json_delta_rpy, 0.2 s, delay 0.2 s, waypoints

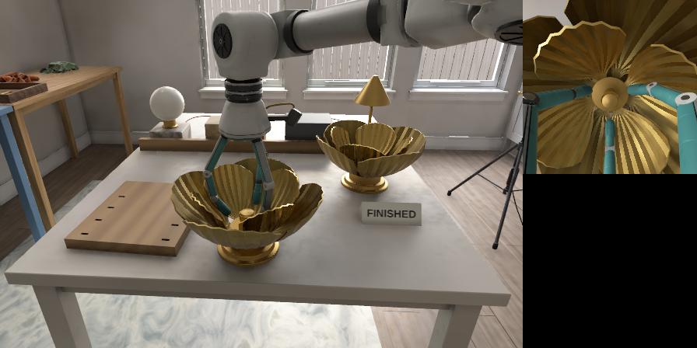R 391 -321 86, 0 0 -100, -90 44 0, 60, tips 0 -36 199, 32 18 200, -31 18 200. Base. Camera -160 -340 418, 90 -1 -43, -2 -100 -1

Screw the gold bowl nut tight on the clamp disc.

{"arm": {"position": {"x": 0.3, "y": -0.2, "z": 91.5}, "rotation": {"roll": -0.1, "pitch": 0.1, "yaw": -0.2}, "thumb": {"thumb_x": 0.0, "thumb_y": 0.1, "thumb_z": 0.1}, "index": {"index_x": 0.1, "index_y": -0.2, "index_z": -0.5}, "middle": {"middle_x": 0.1, "middle_y": 0.2, "middle_z": 0.1}}, "base": {"forward": 0.2, "left": 0.2, "turn_left": 0.0}}
